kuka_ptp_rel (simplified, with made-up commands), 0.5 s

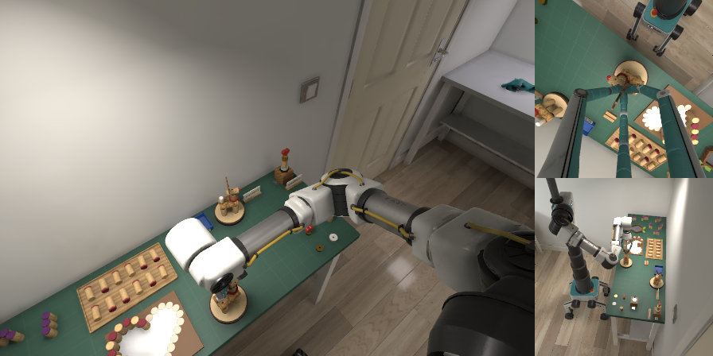R joints 56 21 -79 114 60 -108 -1, 449 -8 158, 0 -14 -99, 5 99 -14, 2, tips 0 -10 201, 6 3 199, -6 3 200. Torso joints 510. Base. Camera 163 111 940, 46 -46 -76, -70 -71 0

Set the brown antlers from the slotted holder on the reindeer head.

PTP_REL {A1 0.08, A2 0.04, A3 -0.08, A4 0.02, A5 0.06, A6 0.08, A7 0.04}
GRIP(7.2)
SET_thumb({thumb_x 0.0, thumb_y -9.5, thumb_z 1.8})
SET_index({index_x 3.5, index_y 6.3, index_z 1.5})
SET_middle({middle_x -5.8, middle_y 8.0, middle_z 0.8})
